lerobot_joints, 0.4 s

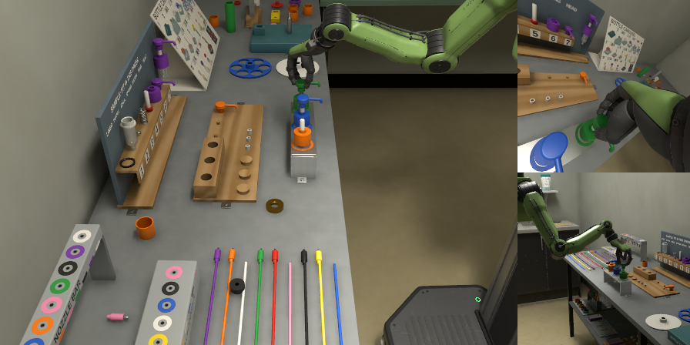R joints 13 28 103 -93 52, 511 -387 171, 0 1 -100, 61 -79 -1, 24, tips 14 25 124, 25 63 126, 5 65 125, -10 43 56. Torso joints 815. Base. Camera 626 879 857, 1 -78 -62, -100 1 -3
{"j1.pos": 13.2, "j2.pos": 28.4, "j3.pos": 102.6, "j4.pos": -92.7, "j5.pos": 51.5, "grip.pos": 25, "thumb_x.pos": 14.3, "thumb_y.pos": 25.2, "thumb_z.pos": 123.9, "index_x.pos": 25.3, "index_y.pos": 63.4, "index_z.pos": 125.8, "middle_x.pos": 5.0, "middle_y.pos": 64.8, "middle_z.pos": 124.6, "ring_x.pos": -9.9, "ring_y.pos": 43.4, "ring_z.pos": 56.0, "t1.pos": 814.5, "forward.pos": 0.0, "left.pos": 0.0, "turn_left.pos": 0.0}

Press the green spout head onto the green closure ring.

{"j1.pos": 14.0, "j2.pos": 28.9, "j3.pos": 104.2, "j4.pos": -95.5, "j5.pos": 52.0, "grip.pos": 39, "thumb_x.pos": 15.2, "thumb_y.pos": 18.9, "thumb_z.pos": 123.9, "index_x.pos": 24.4, "index_y.pos": 74.2, "index_z.pos": 124.7, "middle_x.pos": 5.7, "middle_y.pos": 74.6, "middle_z.pos": 124.5, "ring_x.pos": -9.9, "ring_y.pos": 41.4, "ring_z.pos": 60.0, "t1.pos": 814.7, "forward.pos": 0.1, "left.pos": 0.0, "turn_left.pos": 0.0}
